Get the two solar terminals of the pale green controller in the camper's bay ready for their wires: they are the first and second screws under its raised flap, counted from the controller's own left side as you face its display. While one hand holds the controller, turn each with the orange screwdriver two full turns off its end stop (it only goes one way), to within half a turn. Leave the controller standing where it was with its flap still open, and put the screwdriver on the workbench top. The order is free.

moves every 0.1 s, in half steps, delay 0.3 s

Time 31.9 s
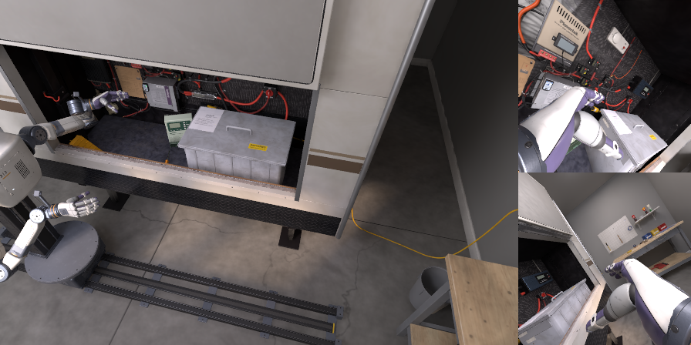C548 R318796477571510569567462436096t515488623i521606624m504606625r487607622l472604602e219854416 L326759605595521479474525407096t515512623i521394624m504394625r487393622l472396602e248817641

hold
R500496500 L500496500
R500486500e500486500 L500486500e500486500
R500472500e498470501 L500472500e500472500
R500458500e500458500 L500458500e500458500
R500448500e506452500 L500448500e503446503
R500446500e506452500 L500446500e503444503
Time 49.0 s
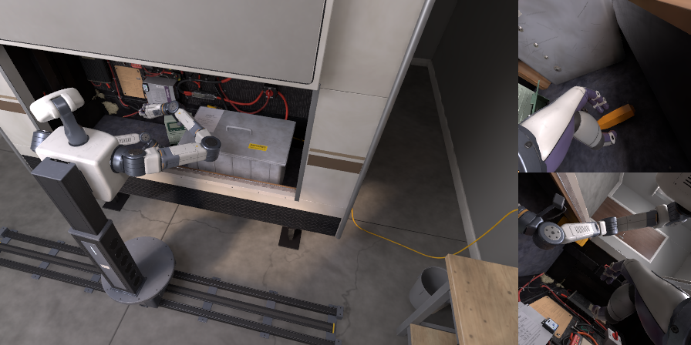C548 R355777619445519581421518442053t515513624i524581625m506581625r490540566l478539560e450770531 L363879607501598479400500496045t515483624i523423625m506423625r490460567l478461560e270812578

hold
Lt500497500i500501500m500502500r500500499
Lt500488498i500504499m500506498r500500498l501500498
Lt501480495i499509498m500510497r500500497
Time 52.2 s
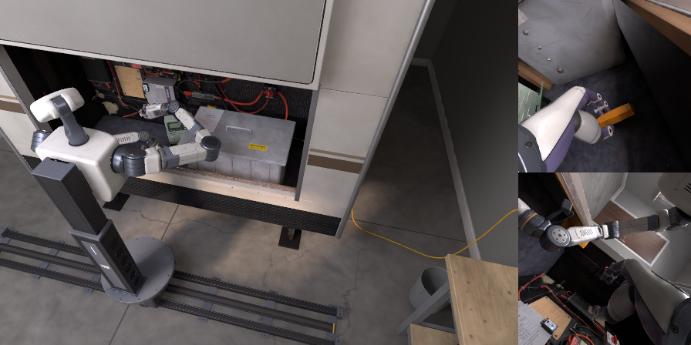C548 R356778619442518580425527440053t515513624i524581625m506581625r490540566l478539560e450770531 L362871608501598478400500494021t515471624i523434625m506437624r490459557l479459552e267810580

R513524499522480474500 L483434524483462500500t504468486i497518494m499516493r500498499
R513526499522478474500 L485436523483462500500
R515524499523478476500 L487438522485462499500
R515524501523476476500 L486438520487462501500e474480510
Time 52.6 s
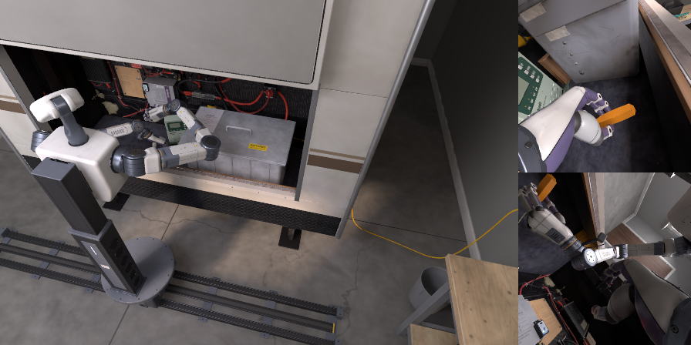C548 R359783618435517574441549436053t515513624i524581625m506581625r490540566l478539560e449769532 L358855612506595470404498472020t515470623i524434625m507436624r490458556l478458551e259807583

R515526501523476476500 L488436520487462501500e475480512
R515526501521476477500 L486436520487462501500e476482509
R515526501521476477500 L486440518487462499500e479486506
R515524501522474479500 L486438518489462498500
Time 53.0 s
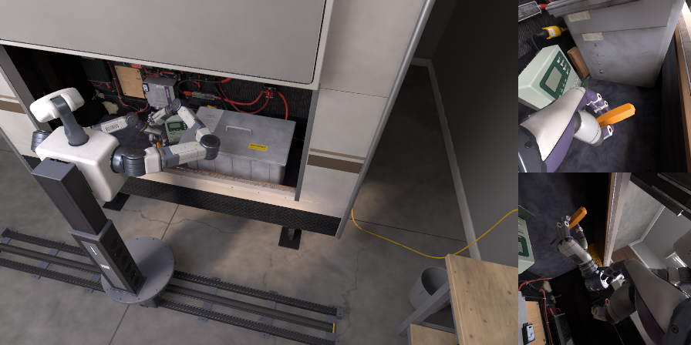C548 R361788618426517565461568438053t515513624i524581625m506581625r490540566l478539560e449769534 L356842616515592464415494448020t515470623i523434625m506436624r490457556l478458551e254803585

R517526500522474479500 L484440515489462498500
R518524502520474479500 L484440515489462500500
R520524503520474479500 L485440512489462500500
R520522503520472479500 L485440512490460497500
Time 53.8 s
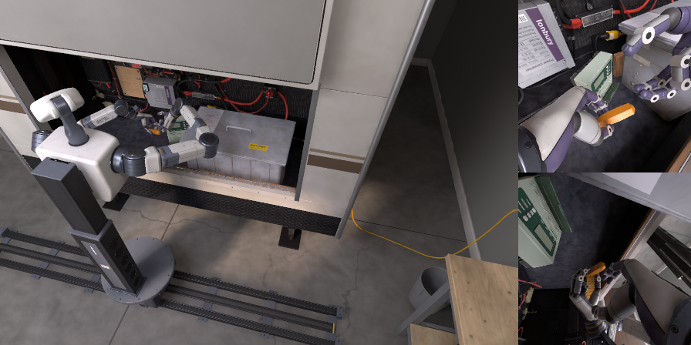C548 R368798617412525541504590456053t515513624i524581625m506581625r490540566l478539560e447768536 L351818622538586465453485413020t515470623i523434625m506436624r490457556l478458551e247798586

R522520502517472483500
R515514501511482489500 L500498500
hold
hold
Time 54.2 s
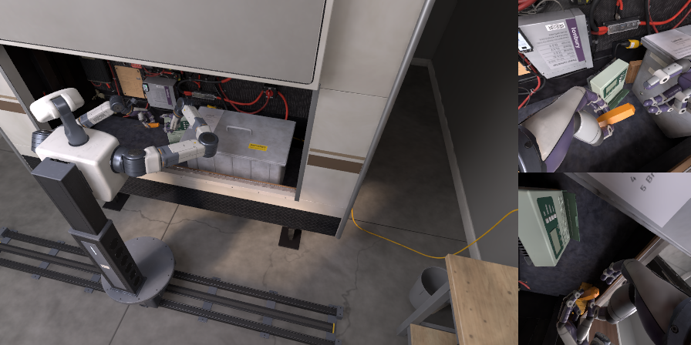C548 R373803617409531526523593471053t515513624i524581625m506581625r490540566l478539560e447768537 L349811623545584469469483407020t515470623i523434625m506436624r490457556l478458551e246797587

hold
R474506506t500501500i500499500m500499500 Lt503469487i498519493
R449514513501502497500
R436520516 L498500501
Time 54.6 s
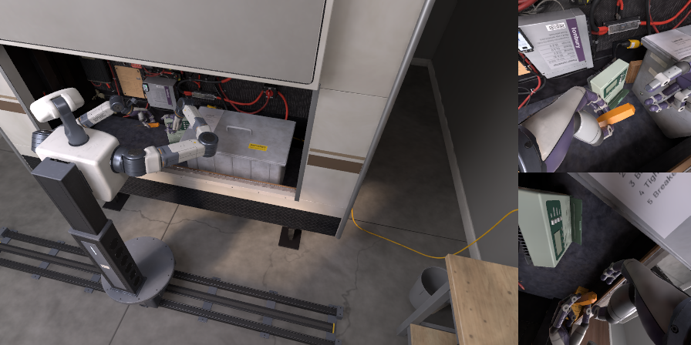C548 R374804617408532524526593474053t515513624i524581625m506581625r490540566l478539560e446768537 L349811623545584469469483407020t515470623i523434625m506436624r490457556l478458551e247797587

R442518516
R453518512
R465514509
R481508505
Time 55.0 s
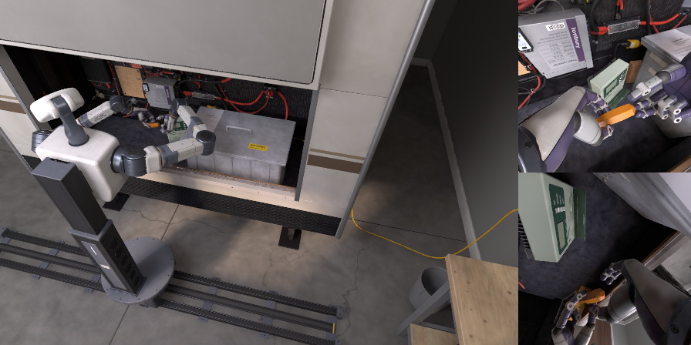C548 R363807619409533524527593474051t515514624i524580625m506580625r490540566l478539560e442770543 L349811623545584469469483407020t515470623i524434625m506436624r490457556l478458551e246797587

hold
R498500501
hold
hold
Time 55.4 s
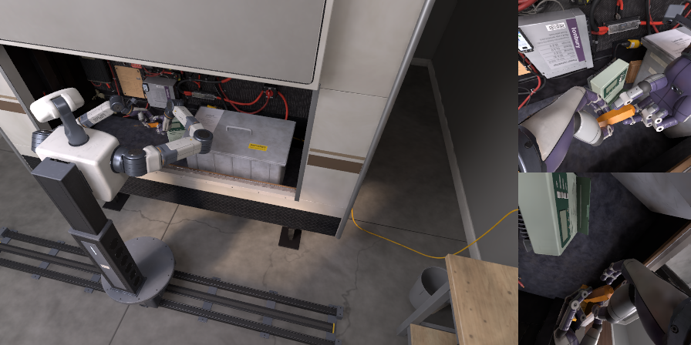C548 R358809621409533524527593474051t515514624i524580625m506580625r490540566l478539560e439771546 L349811623545584469469483407020t515470623i524434625m506436624r490457556l478458551e246797587

Rt500512500i500488500m500489500
hold
Rt500511500i500488500m500489500
Rt500509500i500489500m500489500
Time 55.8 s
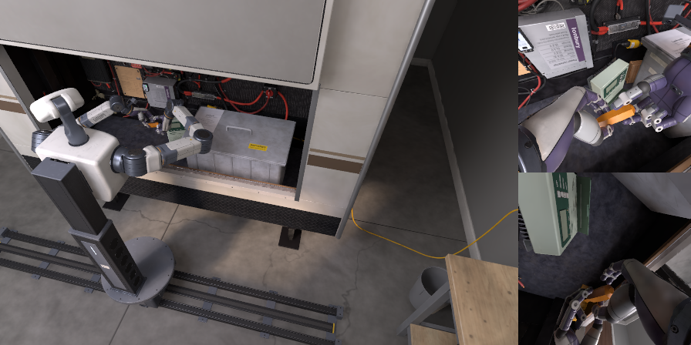C548 R358809621409533524527593474046t515516624i524577625m506577625r490540566l478539560e439771546 L349811623545584469469483407020t515470623i524434625m506436624r490457556l478458551e246797587

Rt500509500i500495500m500494500
Rt500499500i500497500m500495500
Rt501512497i499494498m500495498r500500499l501500499
R500500500t503525490i498487495m499488494r500500497l501500497
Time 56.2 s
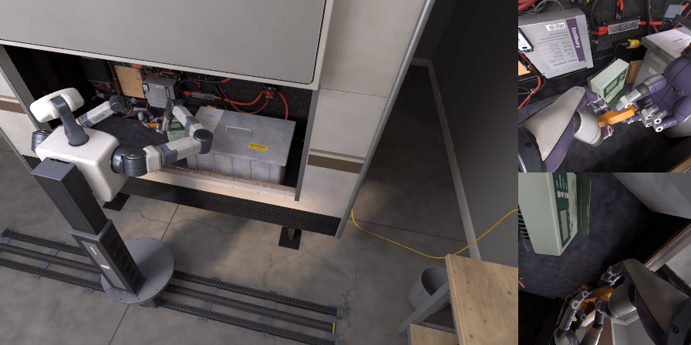C548 R358809621409533524527593474022t515527625i524564626m506565626r490540566l478539560e439771546 L349811623545584469469483407020t514470623i524434625m506436624r490457556l478458551e246797587

Rt504534485i497484493m499485492
Rt504532486i497485494r500500497l500500497
Rt504533486i497483494m499482492r500500497
Rr500500497l500500498
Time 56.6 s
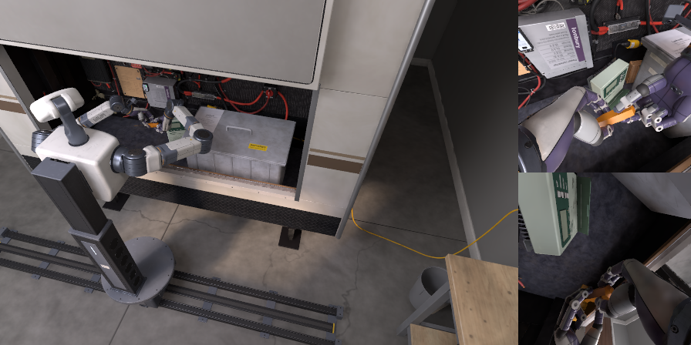C548 R358809621409533524527593474018t515530624i524561625m506564625r490540564l479540557e439771546 L349811623545584469469482407020t515470623i524434625m506436625r490457556l478458551e246797587

Rt504532486r500500497l501501498
Rt503530488i498485495m500483493r500500497l501501498 L500500500502498499500
Rt503528489i498486495m500485493l500501498
Rt503526490i498487495r500501498l500500498
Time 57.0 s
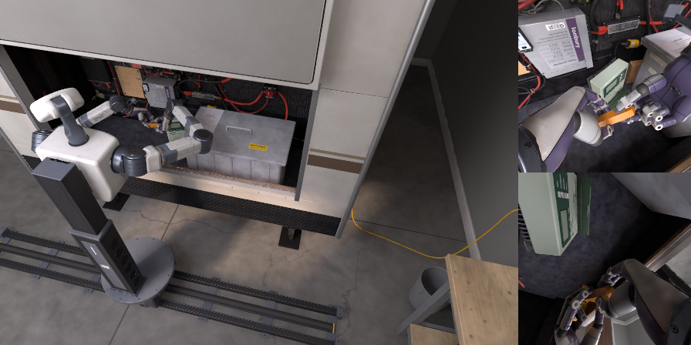C548 R358809621409533525527593474017t515530624i523561625m505564625r490540560l479540555e439771546 L349811623545584469468482407020t514470623i524434625m506436625r490457556l478458551e246797587

Rt503524491i498489496m500486494l500500498 Lt503476491i498515495m500512495
Rt503523492m500487494r499501499l500501498 Lt501492498i499505499m500504499
Rt502522492i498490496r499501499 Lt500501500i500499500m500499500
Rm500487495 Lt500503500i500497500m500497500
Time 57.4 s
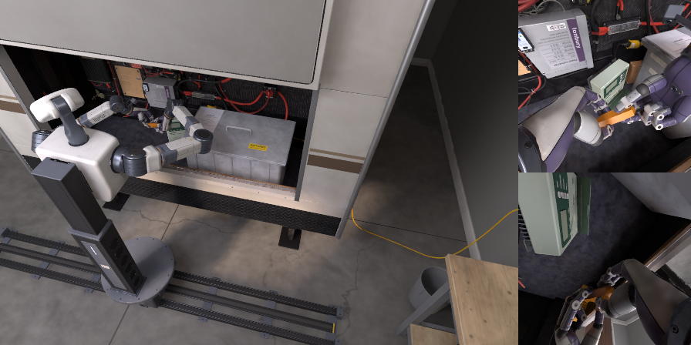C548 R358809621409533525527593474017t515530624i524561625m506564625r491541557l479541552e439771546 L349811623545584470469483406020t514470623i524434625m506436625r490457556l478458551e246797587

Ri498490497m500488495r500501499 Lt500504500i500495500m500495500
Rt502524491i498489496m499487494r500502499 Lt500509500i500491500m500491500r500502504l500502504
Li500495500r500501504l500501503
Lt501505501m500496500r500502506l501502505
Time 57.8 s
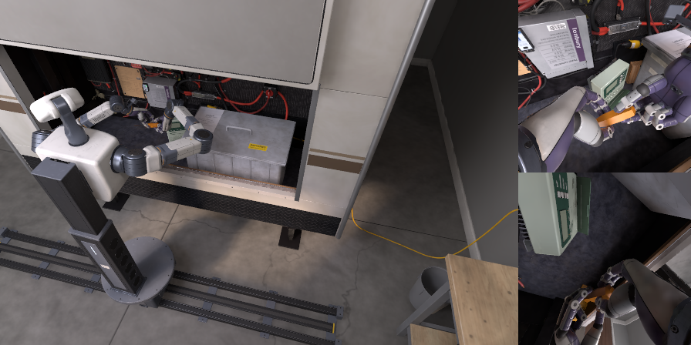C548 R358809621409533524527593474018t515530624i524561625m507564625r490542556l478542551e439771546 L349811623545584470469483406027t514473624i524431625m506433625r490457556l478458551e246797587

Rt502525491i498488496m500486494 Lr500500504
Rt502526490m500485493 Lr500500503l500500502
Ri498487496 Lr500500502l500500502
Lr500500502l500501502
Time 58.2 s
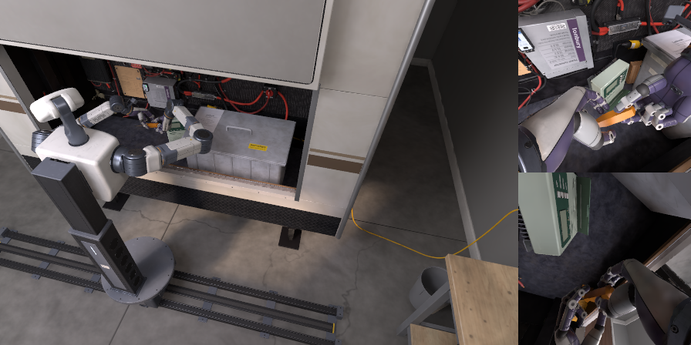C548 R358809621409533524527593474017t516530624i524561625m505564625r490543556l478542551e439771546 L349811623545584470469483406041t515481624i524426625m506426625r490459562l479461556e246797587

Lr500500502l501501503
hold
Rt501525491i498489496m501486494 L491480510t500512500i500488500m500488500r500501501
L475446525499500503500t500515500i500485500m500485500r500501501
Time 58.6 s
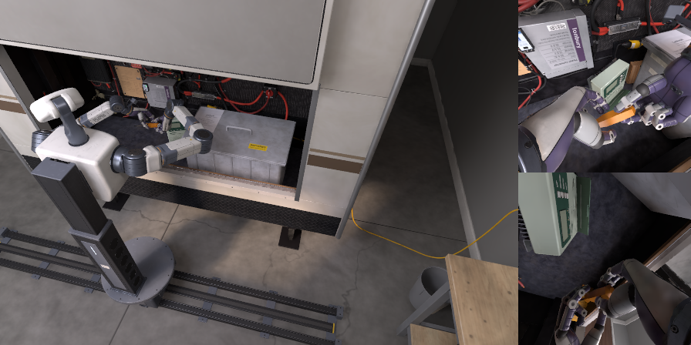C548 R358809621409533524527593474017t516530624i524560625m505563625r490543556l478542551e439771546 L349811623545584470469483406041t515481625i524426625m506426625r490459565l479461559e246797587

Rt501524491 L485434544500494506500
Rt500523492i497490496m499487494 L520458563503484514500
R509502486497502503500e514494486 L557490570505476519500
R525504460495504508500e534502459 L576508569507472523500
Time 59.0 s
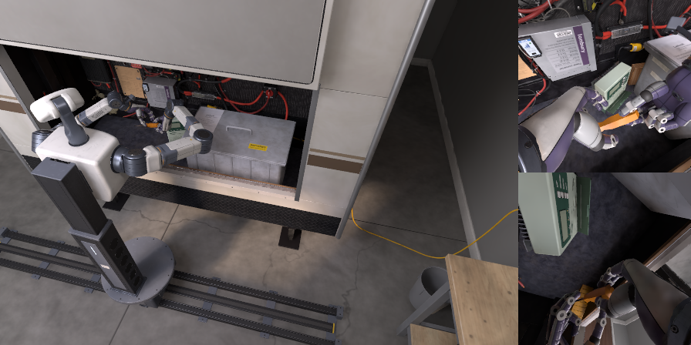C548 R358809621409533524527593474017t516530624i524560625m507564625r490543556l478542551e439771546 L346803628544585471471483406067t515494625i524412625m506412625r490460566l479461560e247792590

R536504437492506514500t501523492e547510437 L581516559507470525500
R539506427493508516500t501524491e550510425 L577520545511470524500
R527502442494506513500e537506441 L573522539513472523500
R514502469 L568526538517472521500
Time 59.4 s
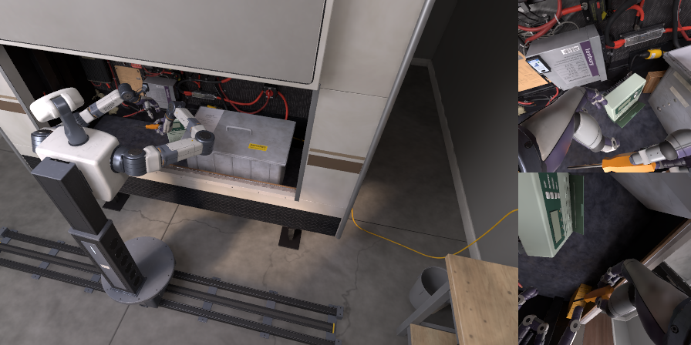C548 R362809614408530526521593470017t515530624i523560625m506564625r490543556l478542551e444772539 L358803642535591480491483402071t515496625i524411625m506411625r490460566l479461560e266785597

R502500493499500503500t501525491i498488496m500486494 L572528530518474523500
L584530517518476525500e626452482
L575522506514482520500e606448481
L545508500511488511500
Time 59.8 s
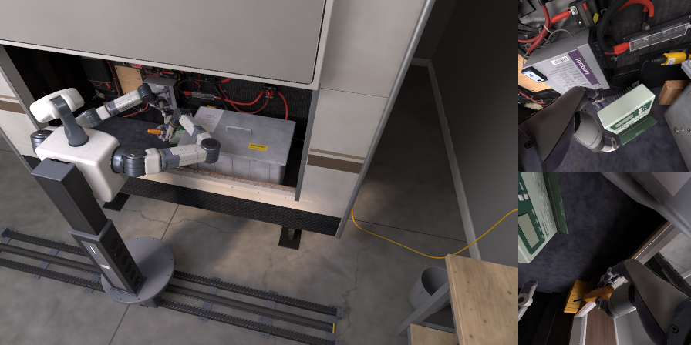C548 R365809607407525528515593467017t515530624i523560625m506564625r490543556l478542551e449773531 L372808650523597495511492401071t515496625i524411625m506411625r490460566l479461560e288779597

hold
hold
hold
hold
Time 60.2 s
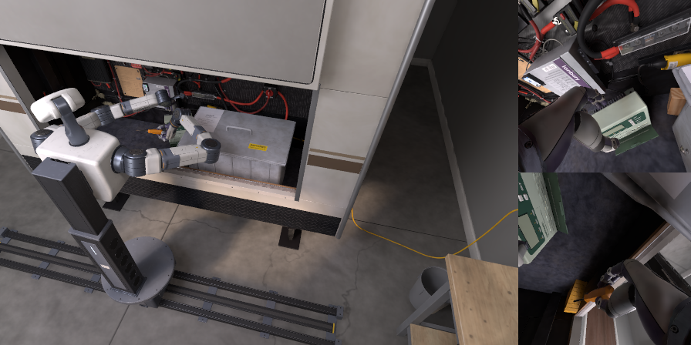C548 R366809606407525528515593467017t515530624i523560625m506564625r490543556l478542551e449773531 L382811651514599503521500402071t515496625i524411625m506411625r490460566l479461560e302772594

hold
R504500499t501524491i498489496 L503500497
L503500497
hold
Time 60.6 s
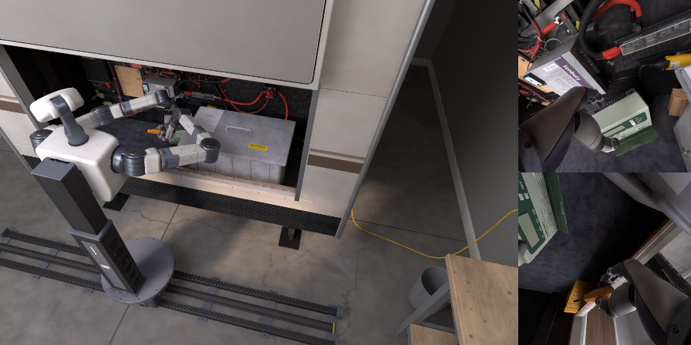C548 R365809607407525528515593467017t515530624i523560625m506564625r490543556l478542551e449773531 L381811651514599503521500402071t515496625i524411625m506411625r490460566l479461560e302772594

hold
hold
Li500499500
Lt500504500i499495501m500497500r500501505l500500501
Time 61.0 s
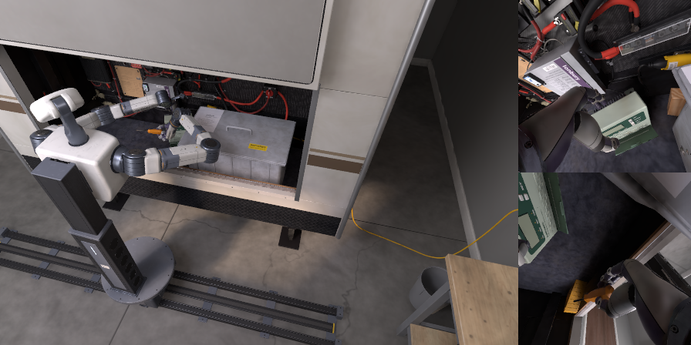C548 R366809607407525528515593467017t515530624i523560625m506564625r490543556l478542551e449773531 L382811651514599503521500402071t515496625i524411625m506411625r490460566l479461560e302772594

Lt500510500i498489501m499492501r499499524l501502514
Lt500513499i497490500m498487501r497474549l499490538
Lt500511498i498491498m498487500r497443548l494458545
Lm499491499r499444527l491438526
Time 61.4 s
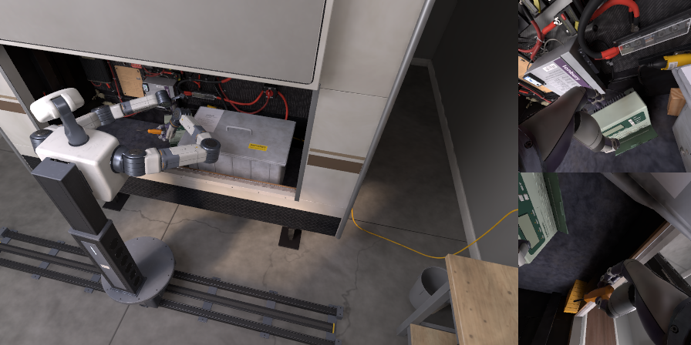C548 R366810607407525528515593467017t515530624i523560625m506564625r490543556l478542551e449773531 L382811651514599503521500402081t515501625i523404626m506407626r490462575l479463564e302772594

Lt500503499r500462505l494449503
Lr500482498l499477495
Ll501493496
L498504505t500493502i500505501m500505500r500502499l501502501
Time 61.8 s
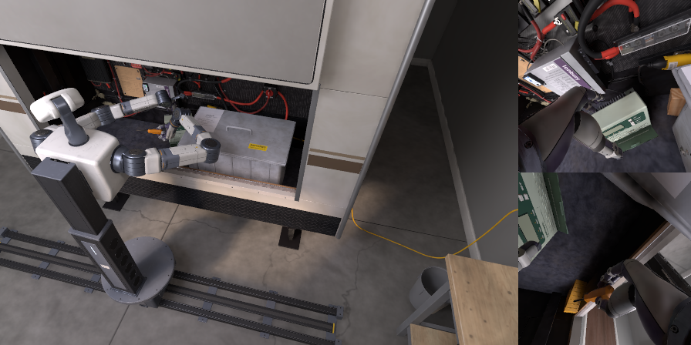C548 R366810607407525528515593467017t515530624i523560625m506564625r490543556l478542551e449773531 L382811651514599503521500402096t515512623i521395624m504394625r488402623l471405607e302772594

L495516526r500504500l500502501e501484504
L491530544500502500500i500505500m500505500r500504500e504476505
L492542546i500501500m500501500r500503500e510478503
L495552536t500493501i500503501m500501500e514490497
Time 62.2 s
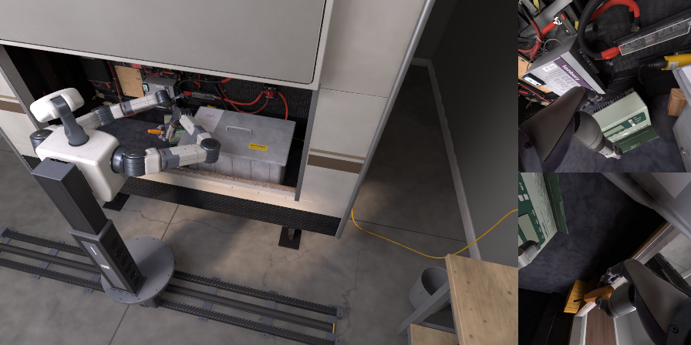C548 R366809607407525528515593467017t515530624i523560625m506564625r490543556l478542551e449773531 L381813652514599503521500402094t515507624i521399625m504398625r487398622l473402605e302772594

L495556521t500501500i500501500e510506494
L498558507t500496500i500504500m500502500
L500554500t500492501i500506500m500504500
L500544500t501488501i500506501m500504500
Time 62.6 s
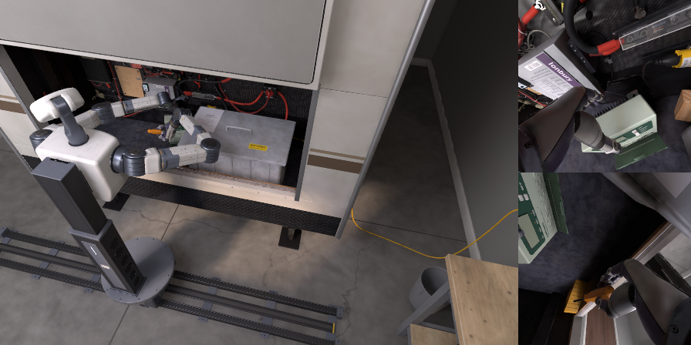C548 R366810607407525528515593467017t515530624i523560625m506564625r490543556l478542551e449773531 L380822660514599503520500402087t515502625i521403626m504399625r487401622l473403606e305769594

L498526501t500505499i500496500m500501500
Lt500510498m500499500
Lt500511498i500495499
Lt500504499
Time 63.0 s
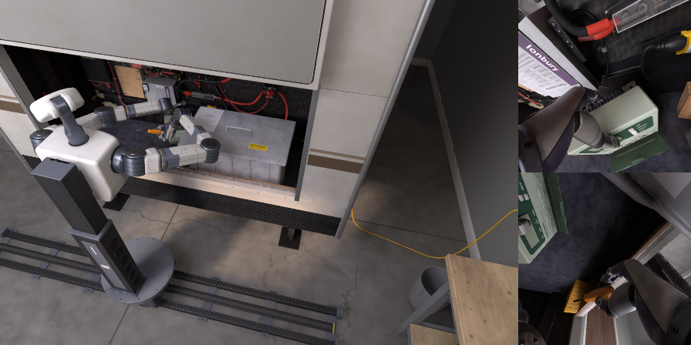C548 R366809607407525528515593467017t515530624i523560625m506564625r490543556l478542551e449773531 L380831660514599503520500402077t515496626i521407626m504403625r487401622l473402605e306773592

Lt500499500m500501500r500501500l499500500
Lt500494500i500505500m500505500r500505500l499501500
Lt500494500
Lt500494500i500505500m500505500r500505500
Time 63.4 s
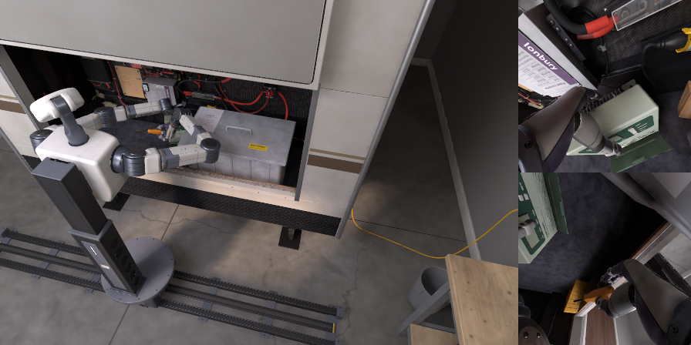C548 R366810607407525528515593467017t515530624i523560625m506564625r490543556l478542551e449773531 L380831660514599503520500402089t515505624i521402625m504402625r487401622l473402605e306773592

Lt500494500i500505500m500505500r500505500
Lt500494500i500505500m500505500r500505500
Rt500524491m500485493 Lt500494500i500505500m500505500r500505500
Lt500500501i500505500m500505500r500505500
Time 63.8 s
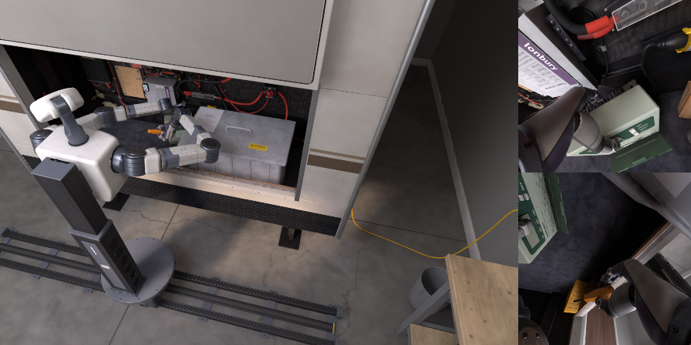C548 R366810607407525528515593467017t515530624i523560625m506564625r490543556l478542551e449773531 L380831660514599503519501402074t515497624i521409625m504409625r488408622l473404606e306773592

Lt500497500i500501500m499500500r500506500l499501501
Lt501481499i500507500m500503499r500504500l499502501
Lt502465495i500515499m500507499
Lt503458492i500521498m500511498r500505500
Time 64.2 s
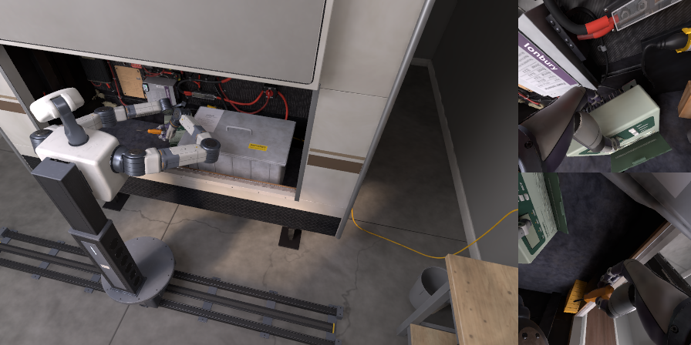C548 R366810607407525528515593467017t515530624i523560625m507564625r490543556l478542551e449773531 L380831660514599503519500402070t515497624i521413625m504412625r488413622l473404607e306773592

Lm500511499
Li499522498m500513499
hold
hold
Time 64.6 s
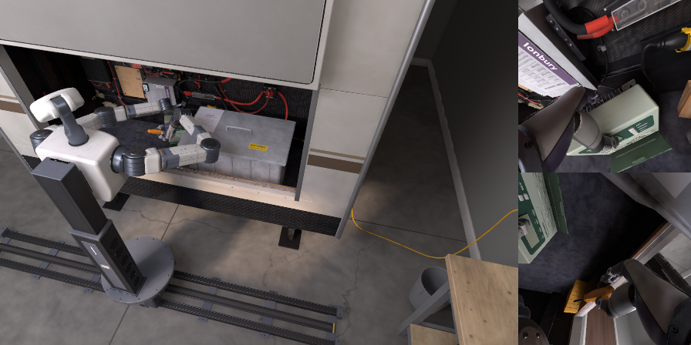C548 R366810607407525528515593467017t515530624i523560625m507564625r490543556l478542551e449773531 L380831660514599503519500402066t515493624i521412625m504412625r487412622l473404606e306773592

L492482490500488500500l500502501
L479464480497478499500
L467462474495468498500
L458466473494464496500t501459491l500502501
R498496494 L451466474492462495500e470486518
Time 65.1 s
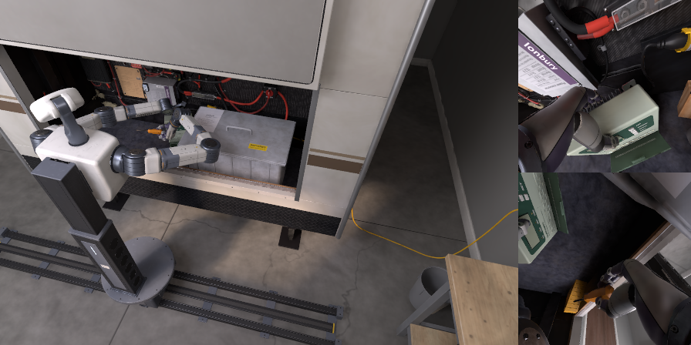C548 R366810607407525528515593467017t515530624i523560625m507564625r490543556l478542551e449773531 L379831659513599503523500403066t516493625i520412625m504412625r487412622l473404607e304773593

Rt501524492i499490497 L451472478491464493500e467484519
L447476484488464492500e462486519
L443484485486464491500e457492516
L439484487485464489500t500459491i500523498m501513498e453498516
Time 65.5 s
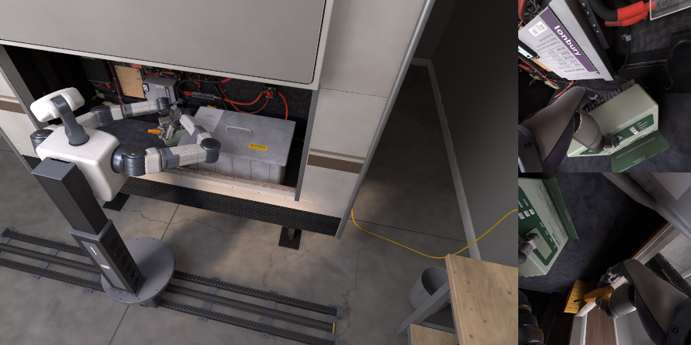C548 R366810607407525528515593467017t515530624i524560625m507564625r490543556l478542551e449773531 L370827654515599501546494412066t516493625i520412625m503412625r487412622l473405607e298772596

Rt501522492i498492497m498486493 L437484488487466488500e445506513
Rt501522493i498493497m498487494 L436488488486466486500e437512509
Rt501521493 L434490489487468482500e433514511
Rt501522493 L431494488486468480500t499460491l501502501e426516507
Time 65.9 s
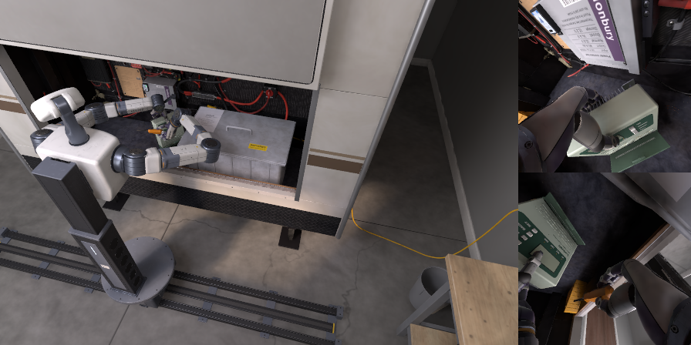C548 R366810607407525528515593467017t515529624i525559625m507564625r490543556l478542551e449773531 L359826651522598497566483427066t516493625i520412625m503412625r487412622l473405607e288773599

Rt502523492i498492498m500486494 L428496485486468480500e422520502
Rt502524491i498491497m500485493 L427498483486468480500e418522497
L428502480487470477500e414524492
L428504480488472475500e409526486
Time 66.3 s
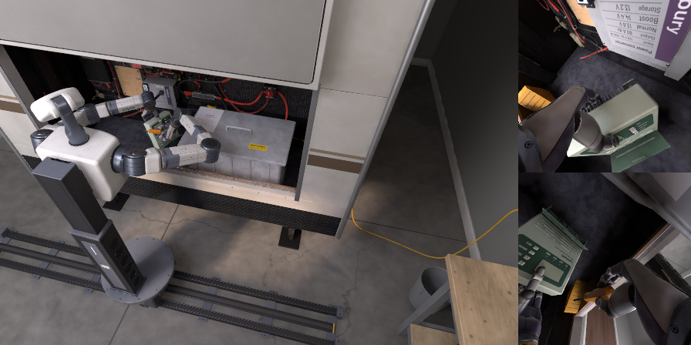C548 R366810607407525528515593467017t515529624i524560625m506563625r490543556l478542551e449772531 L346826649534594495578469446066t516493625i520412625m503412625r487412622l473405607e274777600

L431508482490472474500e410528479
L430516486489476470500e408530473
L431524492487482466500t498460491i501524498l500501501e411540463
L432534502488490462500e417542457
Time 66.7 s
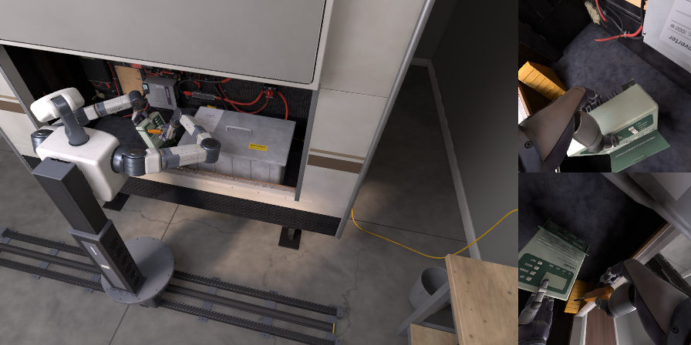C548 R366810607407525528515593467017t515530624i524560625m506563625r490543556l478542551e449772531 L333829645548588496582454466066t516493625i520412625m503412625r487412622l473405607e257783597

L435544510489496459500e422536453
L437550515489500459500e432530456
L439552515488500457500e443528458
L445558513489500459500e456530459
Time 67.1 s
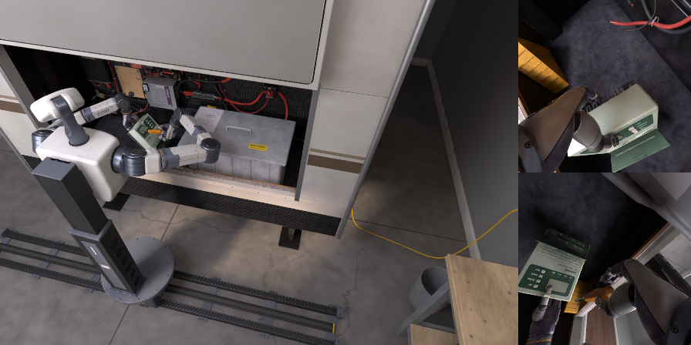C548 R366810607407525528515593467017t515530624i524560625m506563625r490543556l478542551e449772531 L320836645566575496573435479066t515492625i521412625m504411625r487412622l473405607e241790589

L449562513491500459500e470532462
L457566510489500461500e486534469
L462562508489498466500e502532478
L472552504491500471500e512528487
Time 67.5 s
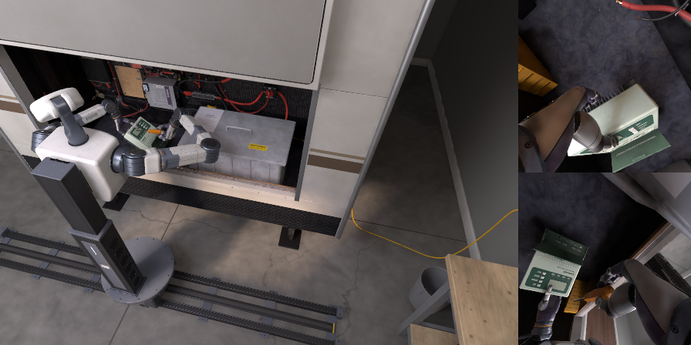C548 R366809607407525528515593467017t515530624i524560625m506563625r490543556l478542551e449772531 L309846648583554491553416484066t515493624i521412625m504412625r487412622l473404607e232796581

R504498499501498497500 L482542503493500477500e517522494
R511498502503494486500 L492524501e512512498
R522496507504488473500 Le507504502
R525494510506484466500
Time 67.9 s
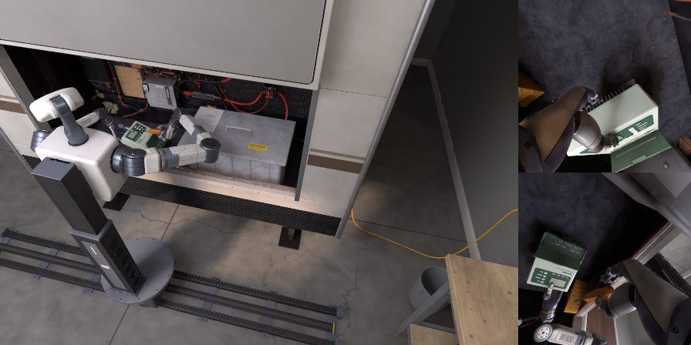C548 R366810607407525528515593467017t515530624i524560625m506563625r490543556l478542551e449772531 L302857650594532488531405490066t515493624i521412625m504412625r487412622l473404607e233802577

R525494510505484464500
R523494510505484464500
R521492511505484462500
R521490511505486462500
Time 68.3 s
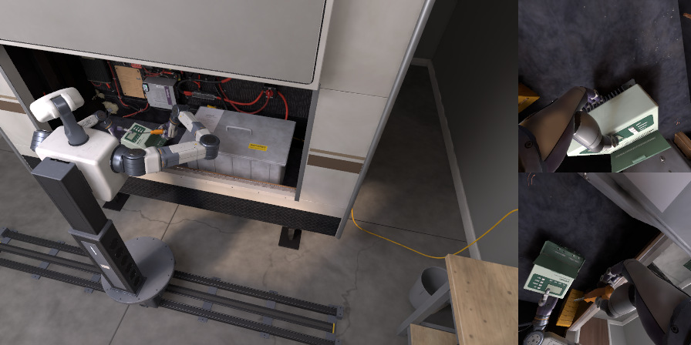C548 R370810608411541521535590473017t515530624i524560625m506563625r490543556l478542551e448767536 L301859651595528488527404491066t515493624i521412625m504412625r487412622l473404607e234802577

R519488510505486462500
R517488511505486462500
R517486511504486460500
R515484511504488460500
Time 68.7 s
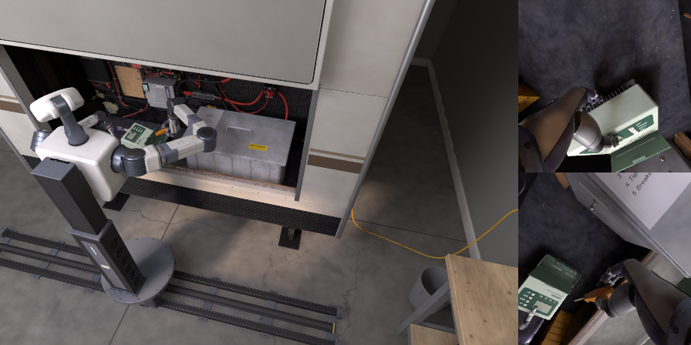C548 R375809610423562514560578480017t515530624i524560625m506563625r490543556l478542551e444760542 L301859651595528488527404491066t515493624i521412625m504412625r487412622l473404607e234802577

R514484509505490462500
R518484508503490463500
R523484508502490461500
R529486508502490461500
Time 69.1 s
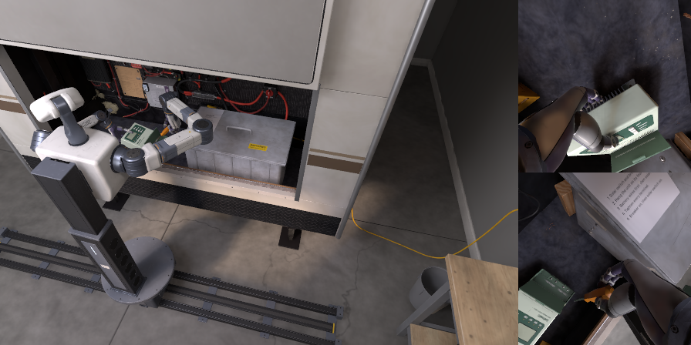C548 R378807612442581510580559489017t515530624i524560625m506563625r490543556l478542551e439754548 L301859651595528488527404491066t515493624i521412625m504412625r487412622l473404607e234802577

R533488507503492463500
R524492501501494476500
R511496500500498489500
hold
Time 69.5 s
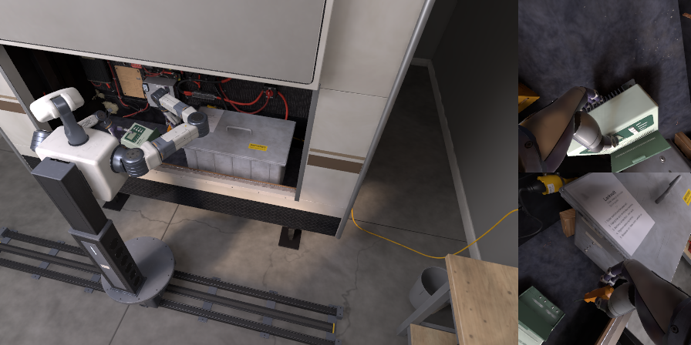C548 R384805614465593508593536496017t515530624i524560625m506563625r490543556l478542551e435748553 L301859651595528488527404491066t515493624i521412625m504412625r487412622l473404607e234802577

hold
hold
hold
hold
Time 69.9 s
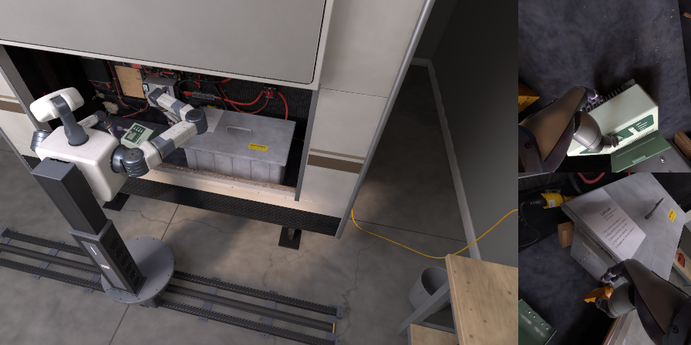C548 R387804615472596508596528498017t515530624i524560625m506563625r490543556l478542551e434747553 L301859651595528488527404491066t515493624i521412625m504412625r487412622l473404607e234802577

R499500496
hold
hold
hold
